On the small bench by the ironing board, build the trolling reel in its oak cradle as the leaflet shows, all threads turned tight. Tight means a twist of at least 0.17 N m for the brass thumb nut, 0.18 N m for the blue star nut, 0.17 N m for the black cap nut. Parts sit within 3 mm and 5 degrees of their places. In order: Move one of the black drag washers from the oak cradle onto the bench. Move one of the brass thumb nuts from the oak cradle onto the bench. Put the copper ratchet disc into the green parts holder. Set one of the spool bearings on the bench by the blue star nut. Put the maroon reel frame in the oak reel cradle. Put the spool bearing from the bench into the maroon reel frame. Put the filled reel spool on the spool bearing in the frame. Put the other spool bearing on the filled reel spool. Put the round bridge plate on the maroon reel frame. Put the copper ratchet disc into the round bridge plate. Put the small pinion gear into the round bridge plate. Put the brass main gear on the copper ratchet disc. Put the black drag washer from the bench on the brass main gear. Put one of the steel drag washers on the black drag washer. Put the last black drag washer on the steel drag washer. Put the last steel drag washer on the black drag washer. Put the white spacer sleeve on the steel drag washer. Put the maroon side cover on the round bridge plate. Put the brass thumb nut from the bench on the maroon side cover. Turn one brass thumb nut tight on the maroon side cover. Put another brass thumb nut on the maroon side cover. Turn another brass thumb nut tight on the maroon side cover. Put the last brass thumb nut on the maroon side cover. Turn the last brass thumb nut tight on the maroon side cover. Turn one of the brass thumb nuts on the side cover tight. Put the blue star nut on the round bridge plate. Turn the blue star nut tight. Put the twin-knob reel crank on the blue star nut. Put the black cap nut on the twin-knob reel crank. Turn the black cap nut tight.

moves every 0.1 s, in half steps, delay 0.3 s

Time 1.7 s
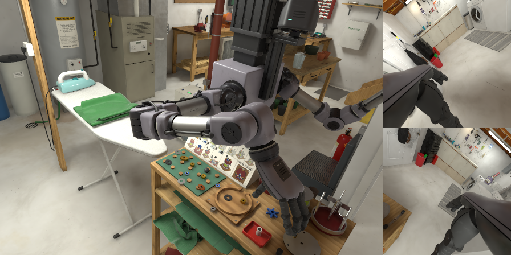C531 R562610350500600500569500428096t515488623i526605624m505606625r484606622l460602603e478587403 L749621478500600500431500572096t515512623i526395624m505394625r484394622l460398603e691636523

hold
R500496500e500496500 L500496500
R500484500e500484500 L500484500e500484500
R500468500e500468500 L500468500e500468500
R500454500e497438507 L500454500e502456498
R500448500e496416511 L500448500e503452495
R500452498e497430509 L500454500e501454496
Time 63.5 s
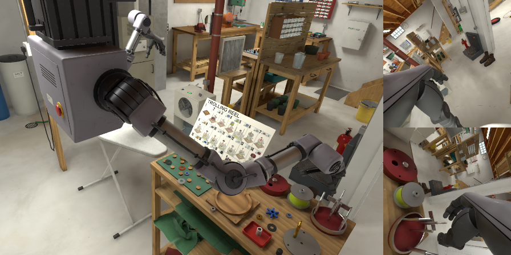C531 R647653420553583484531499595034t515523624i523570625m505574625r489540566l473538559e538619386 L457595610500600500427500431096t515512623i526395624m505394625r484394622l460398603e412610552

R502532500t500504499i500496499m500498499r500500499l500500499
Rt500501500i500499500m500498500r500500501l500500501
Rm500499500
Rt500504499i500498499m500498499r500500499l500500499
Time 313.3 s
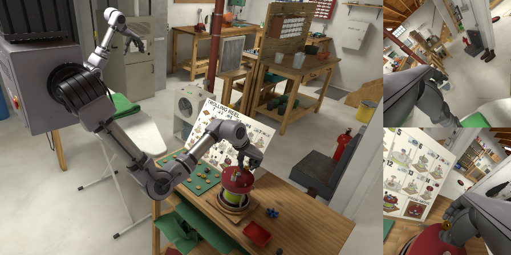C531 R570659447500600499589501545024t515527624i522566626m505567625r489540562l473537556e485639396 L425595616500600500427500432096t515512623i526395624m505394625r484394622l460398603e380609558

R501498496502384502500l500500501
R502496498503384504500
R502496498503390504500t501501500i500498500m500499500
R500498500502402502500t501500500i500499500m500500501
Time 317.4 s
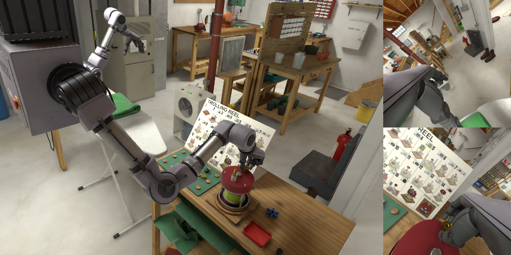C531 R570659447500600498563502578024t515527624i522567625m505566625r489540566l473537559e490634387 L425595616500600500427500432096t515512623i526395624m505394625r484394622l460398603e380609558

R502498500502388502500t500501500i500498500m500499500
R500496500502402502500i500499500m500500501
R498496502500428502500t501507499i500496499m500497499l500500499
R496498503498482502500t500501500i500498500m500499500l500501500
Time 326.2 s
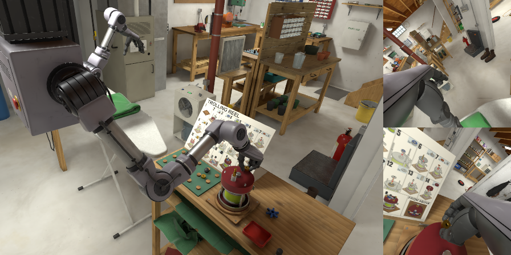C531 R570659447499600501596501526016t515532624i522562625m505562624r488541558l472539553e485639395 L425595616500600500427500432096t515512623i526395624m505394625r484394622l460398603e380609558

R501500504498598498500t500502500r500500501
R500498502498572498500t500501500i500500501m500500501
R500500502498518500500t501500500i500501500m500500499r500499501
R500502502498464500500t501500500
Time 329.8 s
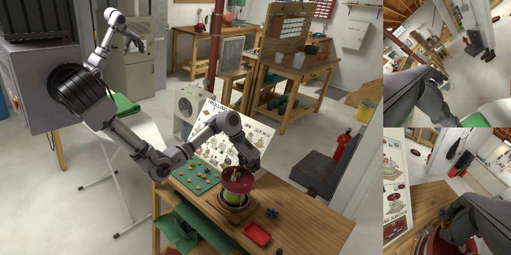C531 R571659447499600501586501449017t515531624i522563625m505563625r488543556l472540551e483640418 L425595616500600500427500432096t515512623i526395624m505394625r484394622l460398603e380610558

Rt501499500m500500499
Rt501499500i500502500m500501500
Rt500499500i500502500m500501500
hold
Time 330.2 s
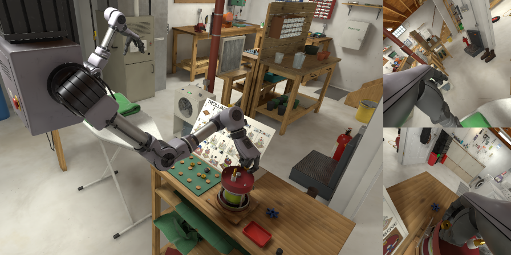C531 R571659447500600500569500428020t514530624i522564625m505565625r488542557l473539552e485635427 L425595616500600500427500432096t515512623i526395624m505394625r484394622l460398603e380610558

R500500500500496500500t500499500
R500500500500472500500t500499500r500499504l500499503
R500500500500444500500r500499505l500499504
R498500500500416500500t500499500r500499505l500499504
R498500500502398500500r500499503l500500503
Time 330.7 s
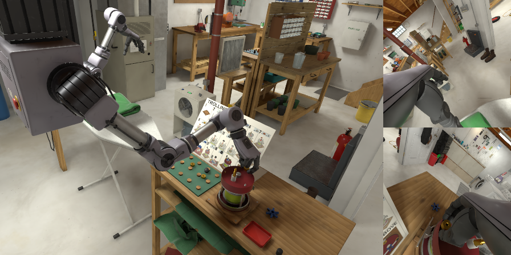C531 R571659447500600500571500429022t514529624i522566625m505566625r488542557l473539552e485635427 L425595616500600500427500432096t515512623i526395624m505394625r484394622l460398603e380609558

R498500498502388500500
R498500498502386500500t500499500r500500501
R498500500502386500500
R498500498502384502500
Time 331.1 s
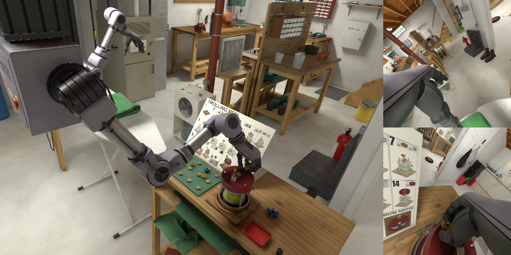C531 R571659447499600499599500485023t515528624i522566625m505566625r489540563l473538557e482641414 L425595616500600500427500432096t515512623i526395624m505394625r484394622l460398603e380609558

R498500498502386502500
R499500496502386502500
R499500496502386502500
R501500496502386502500
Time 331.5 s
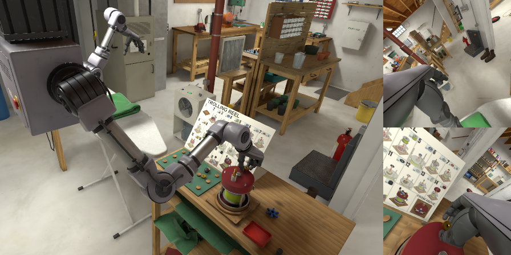C531 R570659447500600498578501563023t515528624i522566625m505566625r489540563l473538558e487637391 L425595616500600500427500432096t515512623i526395624m505394625r484394622l460398603e380609558

R502500498502384502500
R502500498502388502500t500500501i500498500m500499501r500500503l500500502
R500498500503404504500t500499500i500498499m500501500
R498500498501428504500t501510498i499491498m500496499r500500501l500500501
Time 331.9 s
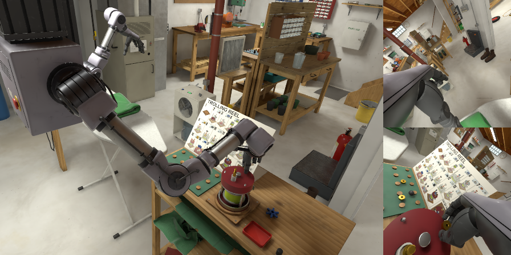C531 R570659446501600498507502600023t515528624i522566625m505566625r489540563l473538558e498626388 L425595616500600500427500432096t515512623i526395624m505394625r484394622l460398603e380609558

R495500497498482502500t501521493i499485496m500492496r500500497l500500497
R498500498498538500500t502526491i499486496m500489496r500500497l500500497
R498502502498582498500t503523492r500500497
R497500505500606500500t503515496i499492498m500495499r500500497l500500498
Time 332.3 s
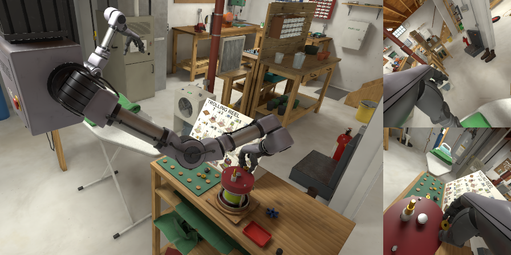C531 R571659447499600500450500587020t515529624i522564625m505564624r489540566l473538559e508615407 L425595616500600500427500432096t515512623i526395624m505394625r484394622l460398603e380610558

R497500505502612500500m500496499l500500498
R497500507504614499500t503514496i499493498r500500497l500500498
R497500507502614498500t503512496i500495498m500498499r500501497l500501498
R497500507502616498500t503510497i500497499m500499500l500501498
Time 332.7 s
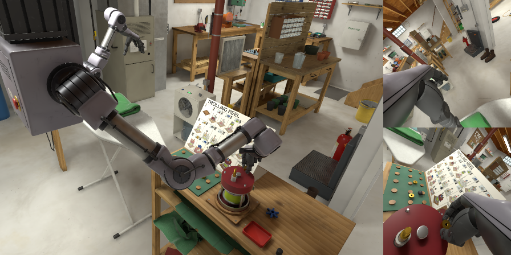C531 R570659446499600498508502600015t514532624i522562624m505561624r489540561l473538556e501623392 L425595616500600500427500432096t515512623i526395624m505394625r484394622l460398603e380609558

R499500506502616498500t503508498r500501497l500501498
R499500506502618498500m500499500r500501498l500501498
R501500506502618498500l500501498
R501500506500616498500r500501499
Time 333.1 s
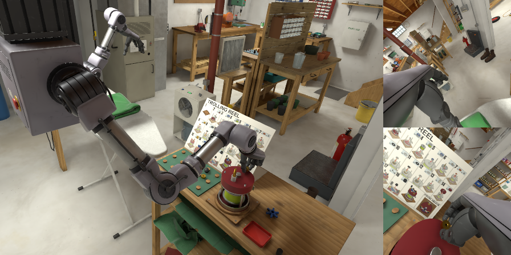C531 R570659446499600499578502563016t514531624i522562624m505561624r488541558l473539553e490634387 L425595616500600500427500432096t515512623i526395624m505394625r484394622l460398603e380609558

R501500506498616498500t504510498i500496500m500498500l500501499
R501500506498612498500t503508499i500497500
R501500506498598498500t501502500i500499500m500499500
R501500506498574498500t500499500i500500499m500500499l500499501
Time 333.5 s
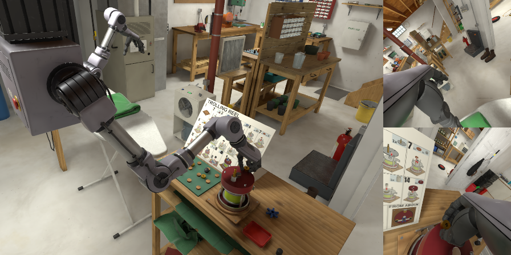C531 R571659447499600500599502485016t514531624i522562624m505562624r488542556l472540551e483641407 L425595616500600500427500432096t515512623i526395624m505394625r484394622l460398603e380610558

R501500504500516498500i500501499m500500499r500499501
R500500502500462498500t500498499m500500499
R498502500500420498500t500498500i500501500m500500499
R498500502502396500500
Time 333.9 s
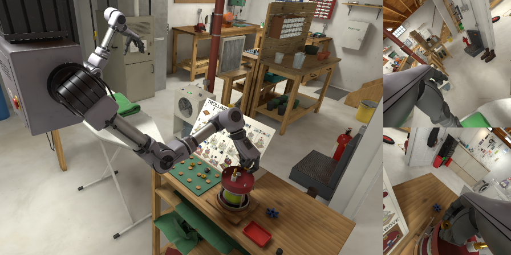C531 R571659447499600500573501432018t514530624i522563625m505564625r488543556l472540551e485636425 L425595616500600500427500432096t515512623i526395624m505394625r484394622l460398603e380610558

R498500500502388500500
R498500498502386500500i500499500m500499500
R498500498502386500500t499499500
R498500498502384500500
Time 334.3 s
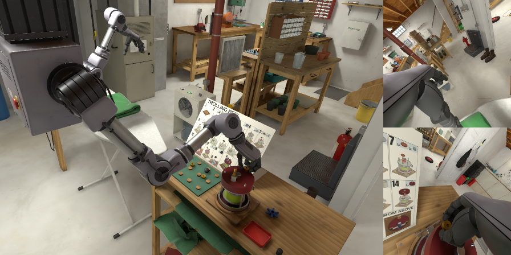C531 R571659447499600499599501485021t514529624i522564624m505565624r488542557l472539552e482641414 L425595616500600500427500432096t515512623i526395624m505394625r484394622l460398603e380609558

R498500498502384502500
R497500496502386502500
R499500496504388501500
R501500496504388501500
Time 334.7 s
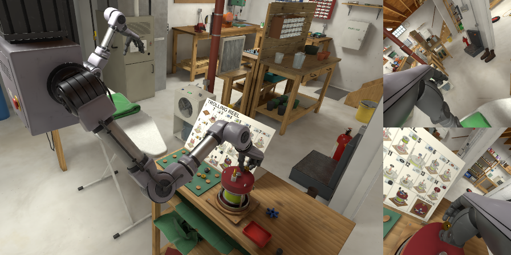C531 R570659447500600498578501563020t514528624i522563624m505564624r488542557l472539552e487637391 L425595616500600500427500432096t515512623i526395624m505394625r484394622l460398603e380609558

R503500495502384502500
R502500498502388502500t500498500i500501501m500501501r500498509l501498508
R500500500500402502500t501502500
R498500502500430502500t502512497i500496499m500496499r500499506l500499505
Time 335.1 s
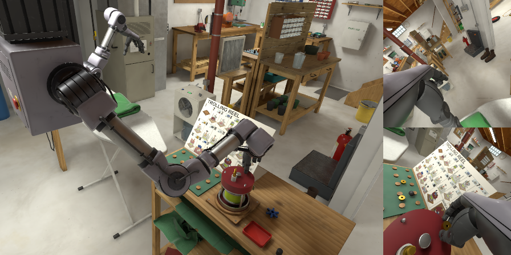C531 R570659447500600499508501600020t514528624i522563624m505564624r488542557l472539552e498626387 L425595616500600500427500432096t515512623i526395624m505394625r484394622l460398603e380609558

R498500500498484502500t502522493i499491497m500491496r500501498l500501498
R498500500498538502500t502523492i499490496m500491496r500500497l500500497
R498502502498582500500t501516495i500494498m500496499r500500497l500500498
R498500502500604500500t502515496r500500497l500500498
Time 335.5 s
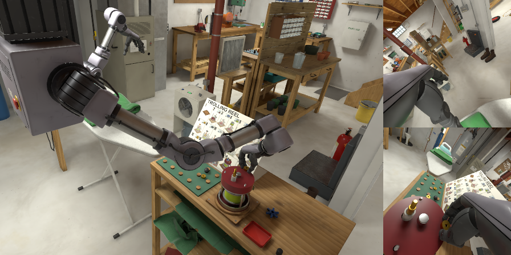C531 R571659446500600500450500587017t515530624i522562625m505562624r489540565l473537559e508615406 L425595616500600500427500432096t515512623i526395624m505394625r484394622l460398603e380610558

R497500505502612500500l500500498
R497502505502618500500t503513497r500501497l500500498
R499502506502616500500t503512497i500495499r500501497l500501498
R499502506502616500500t503511497i500496499m500497499l500501498
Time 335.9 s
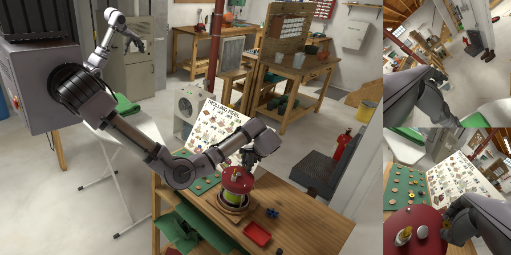C531 R570659446500600498507502600015t514531623i522562624m505562624r489540560l473538555e501623392 L425595616500600500427500432096t515512623i526395624m505394625r484394622l460398603e380609558

R499502504502614500500t503510497i500497499r500501498l500501498
R501502504502616498500t503509498i500498500m500498500r500501499l500501498
R501502504500620498500t503508498
R501502504498616500500t502507498r500501499l500501499
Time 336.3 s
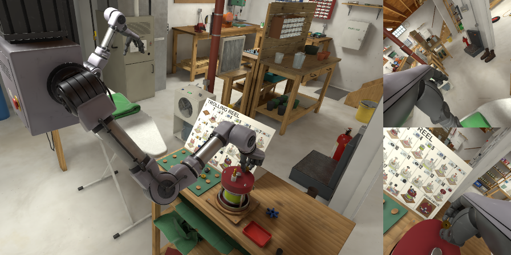C531 R570659447499600499577501563016t514531624i522562624m505562624r488541557l473539553e490634387 L425595616500600500427500432096t515512623i526395624m505394625r484394622l460398603e380609558

R501502504498618500500m500498499
R501502504498612500500t502505499i500498499m500499499
R501500504498598498500t501502500i500499500m500499500
R500500502496576499500t500499500i500501500m500500501r500499501
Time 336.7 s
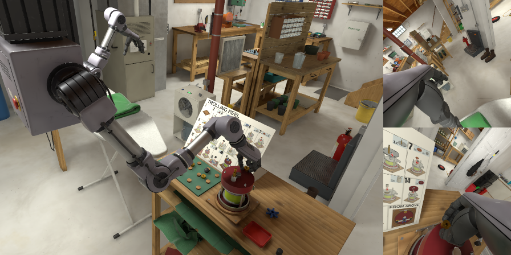C531 R571659447499600501599501486016t515531624i522562625m505562624r488542556l472540551e482641407 L425595616500600500427500432096t515512623i526395624m505394625r484394622l460398603e380610558

R500500502498546500500
R500502502498518500500t500499500i500501500m500501500
Rt500499500i500501500
Rt500498500i500502500m500501499
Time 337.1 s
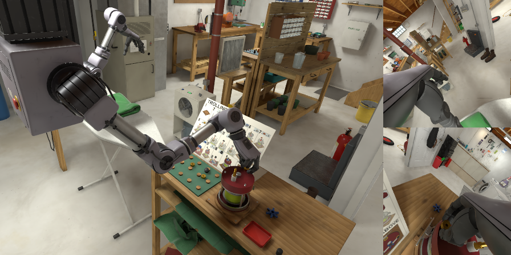C531 R571659447500600500572500430018t515530624i522563625m505564625r488542556l472540551e484637425 L425595616500600500427500432096t515512623i526395624m505394625r484394622l460398603e380610558

Rt501498500m500501499
Rt501497500i500502500
R498500500500496500500
R498500500500474500500
R500502500500444500500
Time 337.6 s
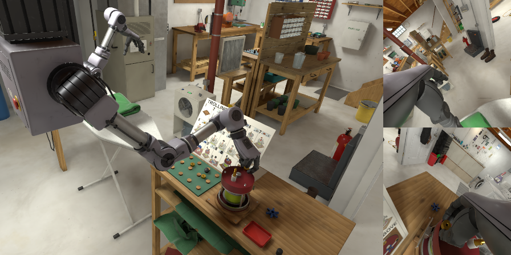C531 R571659447500600500569500428021t515529624i522565625m505565624r488542556l472540551e485635427 L425595616500600500427500432096t515512623i526395624m505394625r484394622l460398603e380609558

R500502498500416500500t500501500m500499500
R498502498502398500500t499501500
R498502498502386500500i500499500
R498502498500386500500
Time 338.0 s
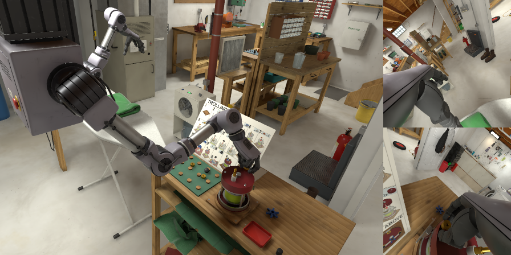C531 R571659447500600500586500448024t516527624i522566625m505566624r488542556l472540551e483638423 L425595616500600500427500432096t515512623i526395624m505394625r484394622l460398603e380609558

R498502498500384500500
R496502499502386502500
R497500496502384502500t498499501
R499500496502386502500
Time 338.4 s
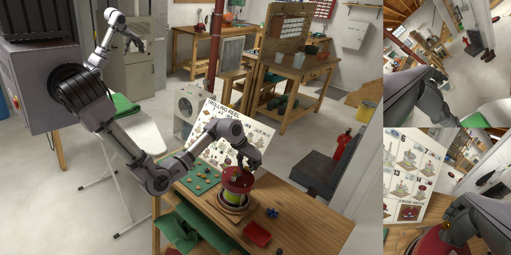C531 R571659447500600499597500525021t516529623i522565625m505565624r488542556l472540551e483641402 L425595616500600500427500432096t515512623i526395624m505394625r484394622l460398603e380609558

R501500496502384502500t498498501
R501502496502384502500
R501502496502384502500
R502502498502390502500i500499500m500500501r500498510l501498509
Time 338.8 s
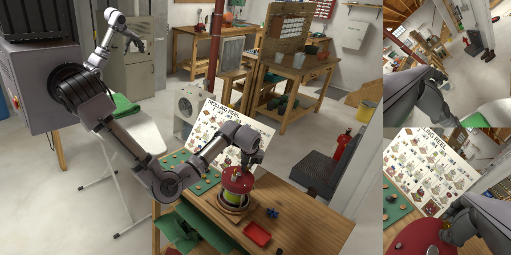C531 R570659447500600498547502588021t515529624i522565625m505565624r488542556l472540551e492632386 L425595616500600500427500432096t515512623i526395624m505394625r484394622l460398603e380609558

R500502498502400502500t499500500i500499500m500502501
R496502499501428504500t500510497i499492498m500498499r500499507l500499506
R495502497498484502500t502519494i499487496m500493497r500501499l500500499
R493504495498538502500t502525492i499482495m500490496r500500497
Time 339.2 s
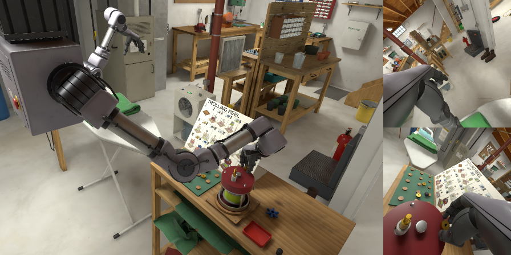C531 R571659447501600500469501595025t515527625i523570626m505565625r489540561l473538555e504621397 L425595616500600500427500432096t515512623i526395624m505394625r484394622l460398603e380610558

R495504493498580500500t503526491m500492497r500500497l500500498
R494502499498604502500t505523492i499482495r500500497l500500498
R490502504500612502500t506516494i499486496m500499500l500500498
R489502508502614500500t507508498i499491498m500502501r500500497l500500498
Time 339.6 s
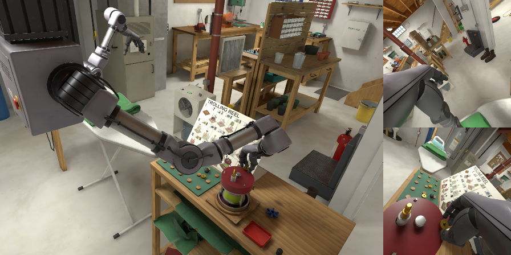C531 R571659447501600500469500595016t512532623i522569626m505558622r489540563l473538557e507617403 L425595616500600500427500432096t515512623i526395624m505394625r484394622l460398603e380609558

R491502508504614499500t508506499i499493499r500501497l500501498
R493502509504616499500t508506499i500495499m500503501l500501498
R495502509504616499500t508505499i500496499m500504502r500501497l500501498
R496502511502618498500t507503500i500497499m500504502r500501498l500501498
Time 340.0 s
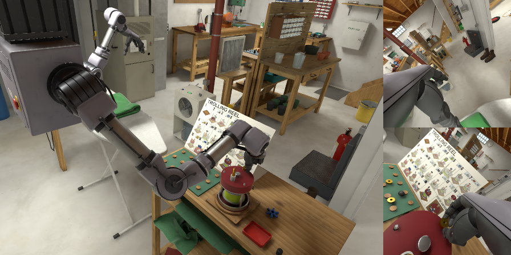C531 R571659446500600498546502589010t510536622i522564625m505557622r489540560l473538554e495628386 L425595616500600500427500432096t515512623i526395624m505394625r484394622l460398603e380609558

R497502509500616498500t507502500i500498499m500504502
R499502508500616498500t506502500r500501500
R499502508500618498500t506502500r500500501l500500501
R499502508500612498500t504502500i500499500l500500501
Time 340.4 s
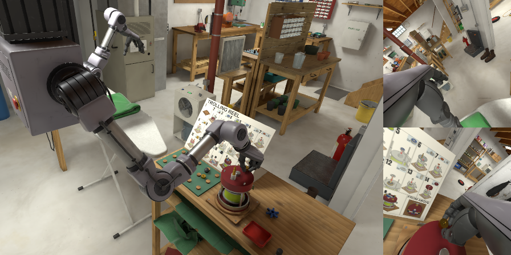C531 R571659446499600499596501527014t511534623i522565625m505561624r488542556l472539552e485639395 L425595616500600500427500432096t515512623i526395624m505394625r484394622l460398603e380609558

R501502508500598498500t501501500
R503500506497578496500t499501500i500501500r500500499l500500499
R500500502497546496500t498500499
Ri500502500m500499499
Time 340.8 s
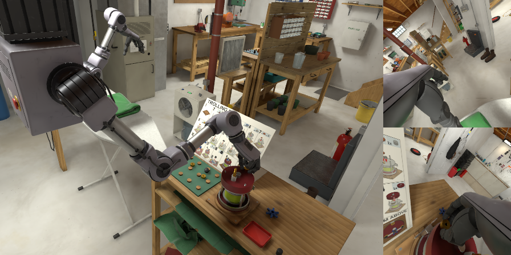C531 R571659447498600501586502449018t513531624i522565625m505564625r488542557l472539552e483640418 L425595616500600500427500432096t515512623i526395624m505394625r484394622l460398603e380610558

Rt500499500i500502500m500500499
R500500500500500500500t500499500i500502500
Ri500502500
hold
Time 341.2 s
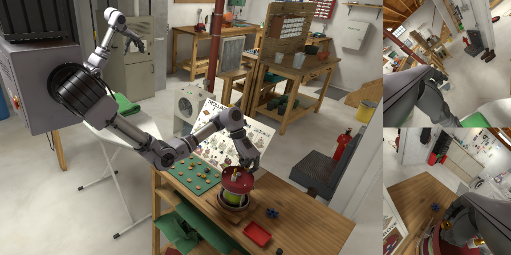C531 R571659447500600500569500428020t512531623i522566625m505565624r488542556l472539551e485635427 L425595616500600500427500432096t515512623i526395624m505394625r484394622l460398603e380610558

R500500500500496500500
R500500500500476500500t500499500
R500502500500450500500
R500502500500422500500i500499500
R498502500502406500500
R498502498502412500500i500498500
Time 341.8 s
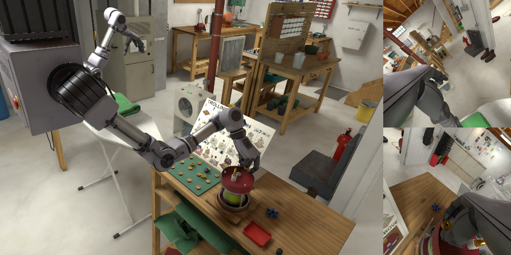C531 R571659447500600500574500433021t512530623i522568625m505565624r488542556l472539551e485636426 L425595616500600500427500432096t515512623i526395624m505394625r484394622l460398603e380609558

R498502498500430500500t503497501i500500501m500500501r500498510l501498508
R498502498500460500500i500497500m500497501
Ri500496500
Ri499494500m500496500
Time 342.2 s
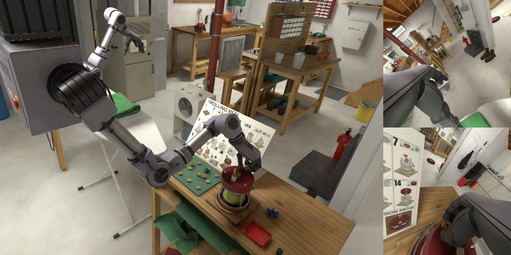C531 R571659447500600500599500485021t512530623i522567625m505565624r488542556l472539551e482641411 L425595616500600500427500432096t515512623i526395624m505394625r484394622l460398603e380609558

Rm500501500
Rt500505499i500499499m500497499
Rt501517495i500493497m500492496r500500498l500501498
Rt503528490i499488495m500486494r500500497l500500497
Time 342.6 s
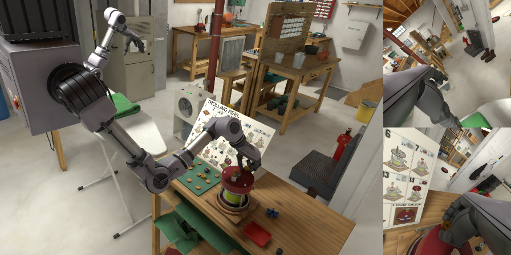C531 R571659447500600499600500503020t515528624i522563625m505564625r489540566l473537559e482642406 L425595616500600500427500432096t515512623i526395624m505394625r484394622l460398603e380609558

R500502500500504500500t503528489i499486495m500485493
R500502500500524500500t503524491i499488496m500485494r500500497l500500498
R502502500500550500500t503527489i499487495m500484493r500500497l500500498
R502502500500578500500l500500498
